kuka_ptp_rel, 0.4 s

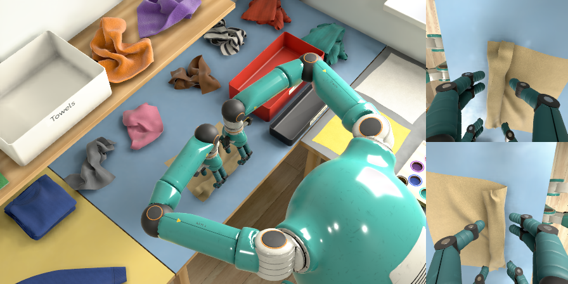R joints 105 50 -71 107 -92 90 80, 465 -66 55, -3 0 -100, -100 0 3, 42, tips 0 -30 146, 12 29 147, -12 29 147. L joints 103 47 -68 106 -94 93 81, 469 55 56, -1 0 -100, 100 1 -1, 42, tips 0 30 146, 12 -29 147, -12 -29 147. Torso joints 364. Base. Camera -197 725 1614, 40 -41 -82, -76 -65 -4

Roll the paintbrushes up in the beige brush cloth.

R: PTP_REL {A1 0.03, A2 0.26, A3 0.14, A4 -0.32, A5 0.15, A6 0.07, A7 0.19}
R: GRIP(41.1)
L: PTP_REL {A1 0.14, A2 -0.03, A3 0.10, A4 -0.56, A5 0.12, A6 0.11, A7 0.01}
